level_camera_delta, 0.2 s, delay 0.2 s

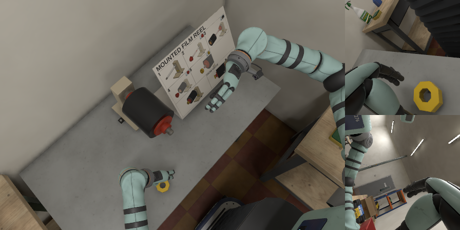R 80 606 296, -65 60 -47, -14 -70 -70, 81, tips 13 -13 102, 18 91 103, 3 92 104. L -87 988 147, -9 100 3, -93 -8 -36, 73, tips 13 4 104, 18 -82 105, 3 -82 105. Base. Camera 1053, -4 92 39, 100 4 0

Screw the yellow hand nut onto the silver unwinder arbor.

R500500500t500501500i500501500m500500500 L495520491497495490500t500500500i500500500m500500500
